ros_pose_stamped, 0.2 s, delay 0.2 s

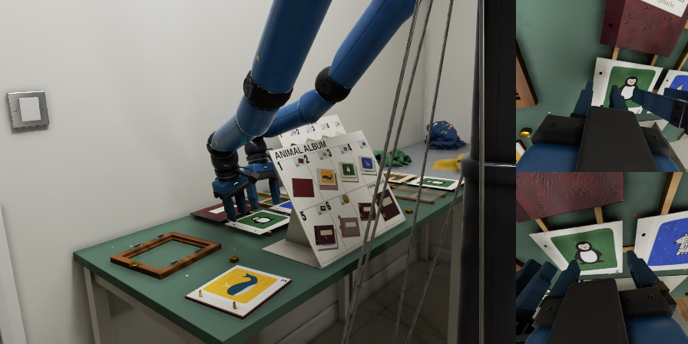R 538 -205 59, -27 14 -95, -15 -98 -10, 89. L 557 -84 57, 5 -27 -96, -14 -96 26, 33. Base. Camera -201 824 433, 58 -78 -21, -81 -59 -5
right_pose: {position: {x: 0.5385, y: -0.2053, z: 0.0592}, orientation: {x: -0.986, y: 0.066, z: 0.139, w: 0.060}}
right_gripper: {position: 0.0890}
left_pose: {position: {x: 0.5572, y: -0.0842, z: 0.0568}, orientation: {x: 0.988, y: -0.067, z: 0.036, w: 0.133}}
left_gripper: {position: 0.0328}
base: {forward: 0.0000, left: 0.0000, turn_left: 0.000}

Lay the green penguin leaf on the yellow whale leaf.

right_pose: {position: {x: 0.5328, y: -0.2042, z: 0.0528}, orientation: {x: -0.986, y: 0.066, z: 0.139, w: 0.060}}
left_pose: {position: {x: 0.5521, y: -0.0851, z: 0.0505}, orientation: {x: 0.988, y: -0.067, z: 0.036, w: 0.133}}
base: {forward: 0.0002, left: 0.0001, turn_left: 0.000}
